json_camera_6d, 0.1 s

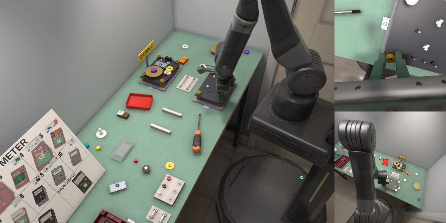R 223 -56 1257, 5 68 73, 11 -73 67, 18. Base. Camera 947, -5 -68 -73
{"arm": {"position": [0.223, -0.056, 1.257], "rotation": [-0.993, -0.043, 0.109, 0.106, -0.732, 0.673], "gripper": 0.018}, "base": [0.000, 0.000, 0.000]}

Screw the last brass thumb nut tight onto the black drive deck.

{"arm": {"position": [0.223, -0.056, 1.256], "rotation": [-0.832, -0.375, 0.409, 0.552, -0.629, 0.547], "gripper": 0.012}, "base": [0.000, 0.000, 0.000]}
